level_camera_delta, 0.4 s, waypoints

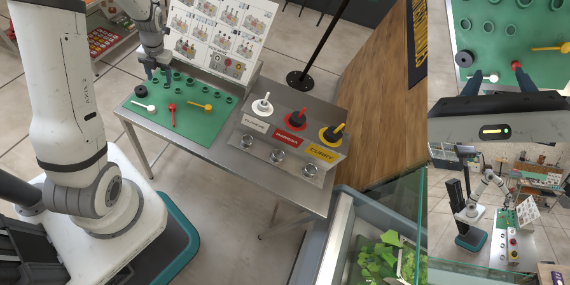R -158 559 612, 1 100 0, 96 -1 -27, 66. Base. Camera 687, 7 85 52, 100 -9 0

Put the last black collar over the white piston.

R404568534501461501500 B500500500
